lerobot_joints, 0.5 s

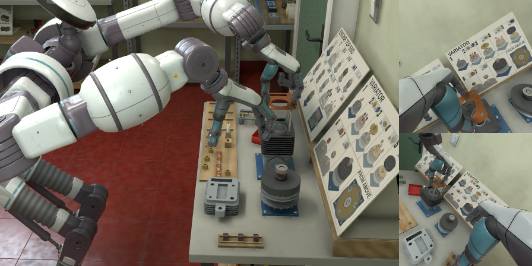R joints -11 105 68 101 100 -70 7, 719 -445 286, 0 0 -100, 94 34 0, 111, tips 21 -8 153, 30 124 155, 6 124 155. L joints 145 13 -93 82 74 -79 72, 854 -144 247, 0 -4 -100, -100 0 0, 41, tips 21 -14 153, 22 -96 155, 9 -55 79. Torso joints 275. Base. Camera 686 -1513 896, -5 87 -49, 100 5 -1
{"right_j1.pos": -11.1, "right_j2.pos": 105.5, "right_j3.pos": 68.0, "right_j4.pos": 101.4, "right_j5.pos": 100.2, "right_j6.pos": -69.9, "right_j7.pos": 7.1, "right_grip.pos": 93, "right_thumb_x.pos": 21.4, "right_thumb_y.pos": -7.7, "right_thumb_z.pos": 153.4, "right_index_x.pos": 29.6, "right_index_y.pos": 123.8, "right_index_z.pos": 154.5, "right_middle_x.pos": 6.0, "right_middle_y.pos": 123.8, "right_middle_z.pos": 154.6, "left_j1.pos": 145.4, "left_j2.pos": 13.0, "left_j3.pos": -93.1, "left_j4.pos": 81.9, "left_j5.pos": 74.1, "left_j6.pos": -78.9, "left_j7.pos": 72.3, "left_grip.pos": 35, "left_thumb_x.pos": 21.3, "left_thumb_y.pos": -13.6, "left_thumb_z.pos": 153.4, "left_index_x.pos": 22.0, "left_index_y.pos": -95.7, "left_index_z.pos": 154.7, "left_middle_x.pos": 8.6, "left_middle_y.pos": -55.2, "left_middle_z.pos": 79.2, "t1.pos": 275.2, "forward.pos": 0.0, "left.pos": 0.0, "turn_left.pos": 0.0}

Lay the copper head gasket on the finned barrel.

{"right_j1.pos": -11.0, "right_j2.pos": 105.5, "right_j3.pos": 68.0, "right_j4.pos": 101.4, "right_j5.pos": 100.2, "right_j6.pos": -69.9, "right_j7.pos": 7.1, "right_grip.pos": 93, "right_thumb_x.pos": 21.5, "right_thumb_y.pos": -7.3, "right_thumb_z.pos": 153.8, "right_index_x.pos": 29.8, "right_index_y.pos": 124.4, "right_index_z.pos": 155.0, "right_middle_x.pos": 5.7, "right_middle_y.pos": 124.2, "right_middle_z.pos": 154.5, "left_j1.pos": 144.9, "left_j2.pos": 13.1, "left_j3.pos": -93.2, "left_j4.pos": 82.3, "left_j5.pos": 73.6, "left_j6.pos": -78.7, "left_j7.pos": 72.7, "left_grip.pos": 22, "left_thumb_x.pos": 22.0, "left_thumb_y.pos": -26.4, "left_thumb_z.pos": 152.5, "left_index_x.pos": 23.3, "left_index_y.pos": -83.9, "left_index_z.pos": 153.6, "left_middle_x.pos": 8.6, "left_middle_y.pos": -55.2, "left_middle_z.pos": 79.1, "t1.pos": 275.2, "forward.pos": -0.1, "left.pos": 0.0, "turn_left.pos": 0.0}
